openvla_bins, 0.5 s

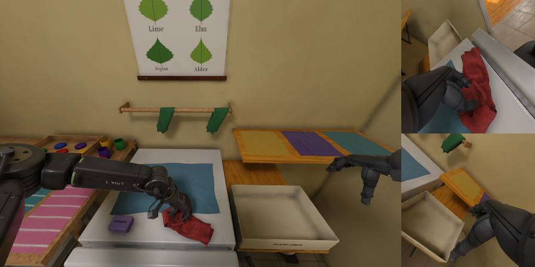R 386 131 354, 0 85 52, 0 -52 85, 81, tips 13 -10 103, 18 89 104, 3 90 105, -11 90 102, -24 88 86. L -82 313 501, -25 84 49, -97 -17 -19, 24, tips 12 -20 104, 18 -57 105, 3 -57 105, -10 -57 102, -23 -58 92. Base. Head 0 32. Camera 668, 0 -85 -53

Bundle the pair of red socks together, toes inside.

128 128 128 128 128 128 255 128 128 128 128 128 128 128 128 128 128 128 128 128 128 128 133 113 118 130 133 120 90 128 131 128 128 126 128 128 126 128 128 125 128 128 125 128 128 128 128 128 128
